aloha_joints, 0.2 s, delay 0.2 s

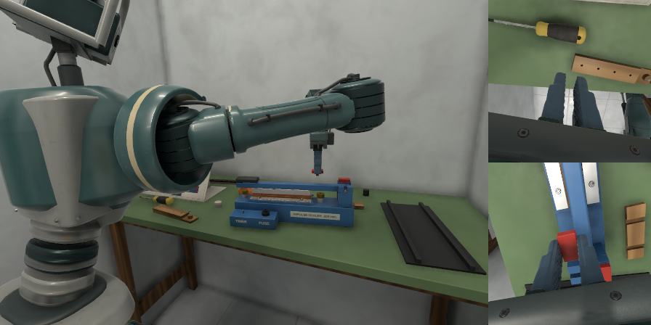R joints 105 60 -101 87 -83 92 -76, 493 -376 181, 0 0 -100, 98 20 0, 19. L joints 109 53 -103 110 -79 89 -133, 426 231 185, 0 0 -100, -16 -99 0, 11. Torso joints 362. Base. Camera -276 -506 391, 87 43 -23, 43 -90 -6
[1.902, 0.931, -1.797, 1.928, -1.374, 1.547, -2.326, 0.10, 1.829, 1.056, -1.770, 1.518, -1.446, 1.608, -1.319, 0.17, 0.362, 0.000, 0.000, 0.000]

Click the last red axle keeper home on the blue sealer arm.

[1.902, 0.931, -1.797, 1.928, -1.374, 1.546, -2.327, 0.10, 1.779, 1.111, -1.768, 1.352, -1.476, 1.585, -1.516, 0.00, 0.362, 0.000, 0.000, 0.000]
